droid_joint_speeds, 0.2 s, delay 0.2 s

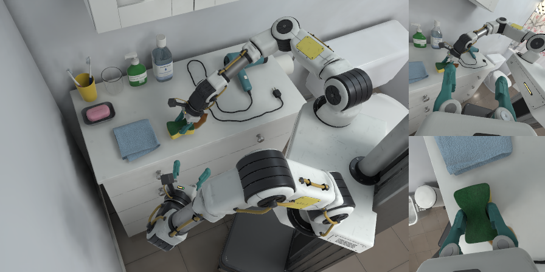R joints 42 88 63 98 76 -36 22, 537 -67 53, 36 31 -88, 66 -75 0, 35. L joints 34 39 2 110 -121 -98 -145, 395 193 286, 3 -99 -13, -99 -5 13, 72. Torso joints 774. Camera 269 571 1103, 14 -51 -85, -93 -36 6

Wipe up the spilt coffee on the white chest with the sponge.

[0.04, 0.14, -0.17, -0.07, -0.16, 0.16, 0.00, 0.53, 0.00, 0.00, 0.00, 0.00, 0.00, 0.00, 0.00, 0.00, 0.000]
